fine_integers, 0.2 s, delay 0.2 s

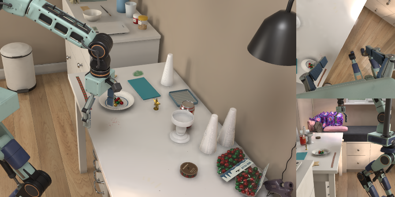R 507 132 230, -5 3 -100, -4 -100 -2, 138. Camera 1040 -737 995, -31 77 -56, 91 41 6
50681,13171,23021,-31154,669,813,13800

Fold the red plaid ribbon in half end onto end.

45622,19778,19606,-30034,2892,3720,13800
